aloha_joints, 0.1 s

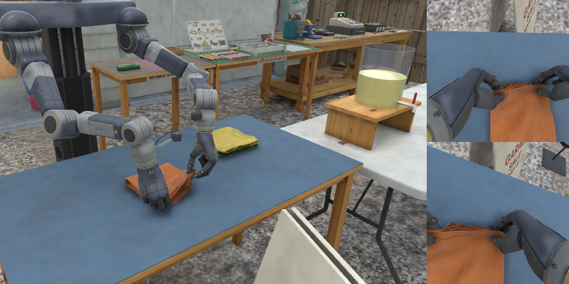R joints -4 52 -21 44 17 -79 43, 623 -53 19, -34 33 -88, 86 -28 -43, 3, tips 16 41 121, 23 59 124, 6 59 124, -10 40 59, -21 40 54. L joints 19 67 -73 53 66 -73 63, 614 72 68, -33 -50 -80, -78 -32 53, 1, tips 19 -42 123, 24 -59 126, 10 -57 125, -10 -43 56, -22 -42 51. Torso joints 567. Base. Camera 1411 -600 639, -66 63 -41, 68 73 3
[0.332, 1.174, -1.266, 0.922, 1.150, -1.270, 1.108, 0.01, 0.019, -0.042, 0.123, 0.024, -0.059, 0.126, 0.010, -0.057, 0.125, -0.010, -0.043, 0.056, -0.022, -0.042, 0.051, -0.067, 0.912, -0.363, 0.770, 0.299, -1.377, 0.744, 0.03, 0.016, 0.041, 0.121, 0.023, 0.059, 0.124, 0.006, 0.059, 0.124, -0.010, 0.040, 0.059, -0.021, 0.040, 0.054, 0.567, 0.000, 0.000, 0.000]

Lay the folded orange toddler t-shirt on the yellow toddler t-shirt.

[0.332, 1.174, -1.266, 0.922, 1.150, -1.271, 1.107, 0.00, 0.019, -0.067, 0.111, 0.020, -0.042, 0.119, 0.006, -0.042, 0.117, -0.010, -0.044, 0.055, -0.021, -0.041, 0.052, -0.077, 0.951, -0.345, 0.694, 0.330, -1.396, 0.724, 0.01, 0.016, 0.042, 0.121, 0.023, 0.058, 0.124, 0.006, 0.057, 0.123, -0.010, 0.041, 0.057, -0.021, 0.040, 0.052, 0.566, 0.000, 0.000, 0.000]
